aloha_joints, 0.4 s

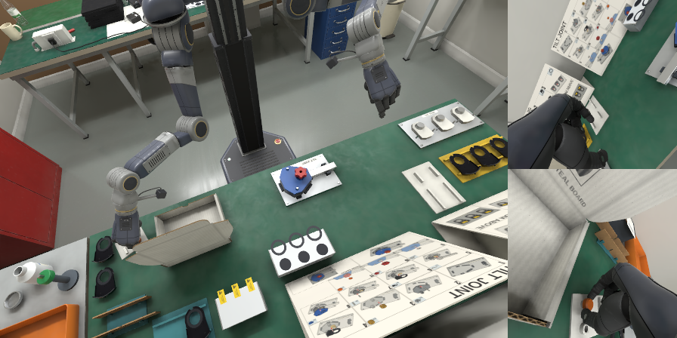R joints 25 36 26 69 -5 -62 -46, 516 -568 24, -7 -33 -94, 98 -20 -1, 7, tips 15 31 124, 16 61 125, 7 44 69, -10 40 61, -21 40 55. L joints 73 88 -87 119 54 -72 32, 469 308 208, 7 34 -94, -98 20 0, 32, tips 15 -15 124, 15 -79 125, 6 -44 74, -10 -40 66, -21 -39 60. Torso joints 581. Base. Camera 869 -184 778, -51 9 -85, 34 93 -11
[1.275, 1.542, -1.522, 2.069, 0.935, -1.262, 0.556, 0.33, 0.015, -0.015, 0.124, 0.015, -0.079, 0.125, 0.006, -0.044, 0.074, -0.010, -0.040, 0.066, -0.021, -0.039, 0.060, 0.428, 0.620, 0.452, 1.210, -0.089, -1.075, -0.804, 0.07, 0.015, 0.031, 0.124, 0.016, 0.061, 0.125, 0.007, 0.044, 0.069, -0.010, 0.040, 0.061, -0.021, 0.040, 0.055, 0.581, 0.000, 0.000, 0.000]

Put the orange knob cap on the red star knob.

[1.276, 1.542, -1.522, 2.069, 0.935, -1.261, 0.556, 0.33, 0.015, -0.015, 0.124, 0.015, -0.079, 0.125, 0.006, -0.044, 0.074, -0.010, -0.040, 0.065, -0.021, -0.039, 0.060, 0.428, 0.652, 0.443, 1.253, -0.102, -1.148, -0.798, 0.00, 0.016, 0.039, 0.122, 0.017, 0.054, 0.123, 0.007, 0.044, 0.064, -0.010, 0.041, 0.058, -0.022, 0.042, 0.052, 0.581, 0.000, 0.000, 0.000]
